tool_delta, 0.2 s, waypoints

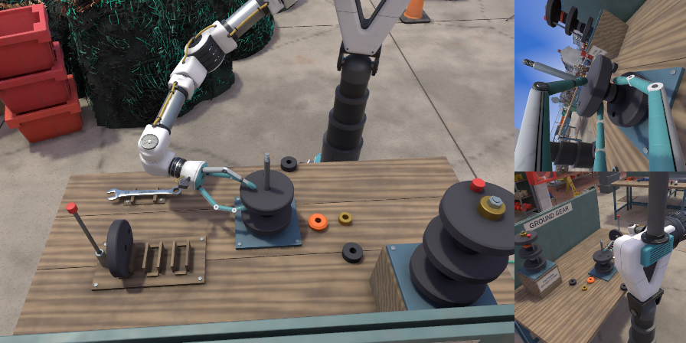R -28 837 700, 94 16 -32, -12 98 12, 58, tips 0 -36 200, 31 18 200, -30 18 200. Base. Camera 971, -1 73 68, 100 1 0

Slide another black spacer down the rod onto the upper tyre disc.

R500498499500500500501t500500500i500500500m500500500 B500500500
